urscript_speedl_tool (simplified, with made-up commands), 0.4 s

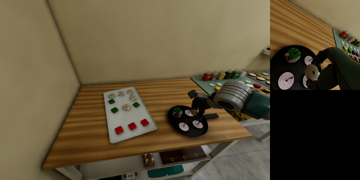R 311 403 342, 1 100 -1, 24 1 97, 40, tips 15 18 124, 23 71 125, 6 74 125, -10 42 58, -22 41 52. Base. Head -14 37. Camera 1373, 0 61 79, 100 0 0

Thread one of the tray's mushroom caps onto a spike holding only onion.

speedl(in_tool([-0.066, 0.004, 0.003, 0.00, 0.00, 0.00]), a=5)
rq_move(189)
set_thumb([0.000, 0.000, 0.000])
set_index([0.000, 0.000, 0.000])
set_middle([0.000, 0.000, 0.000])
set_ring([0.000, 0.000, 0.000])
set_little([0.000, 0.000, 0.000])
set_base([0.000, 0.000, 0.000])
set_head([0.00, 0.00])
